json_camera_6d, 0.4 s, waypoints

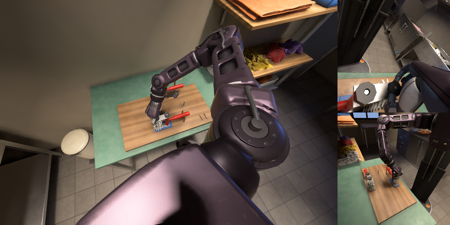R -63 33 628, 0 47 88, -41 80 -43, 11, tips 12 23 90, 16 56 91, 6 38 53, -9 36 47, -18 35 43. Base. Head -39 62. Camera 711, 0 -47 -88
{"arm": {"position": [-0.063, 0.033, 0.628], "rotation": [0.914, 0.359, -0.190, -0.406, 0.804, -0.434], "gripper": 0.011, "thumb": [0.012, 0.023, 0.090], "index": [0.016, 0.056, 0.091], "middle": [0.006, 0.038, 0.053], "ring": [-0.009, 0.036, 0.047], "little": [-0.018, 0.035, 0.043]}, "base": [0.000, 0.000, 0.000], "head": [-0.688, 1.075]}

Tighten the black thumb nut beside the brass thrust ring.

{"arm": {"position": [-0.062, 0.032, 0.627], "rotation": [0.783, 0.547, -0.296, -0.622, 0.689, -0.372], "gripper": 0.000, "thumb": [0.022, 0.047, 0.076], "index": [0.019, 0.036, 0.079], "middle": [0.006, 0.038, 0.053], "ring": [-0.009, 0.036, 0.047], "little": [-0.018, 0.034, 0.043]}, "base": [0.000, 0.000, 0.001], "head": [-0.688, 1.075]}
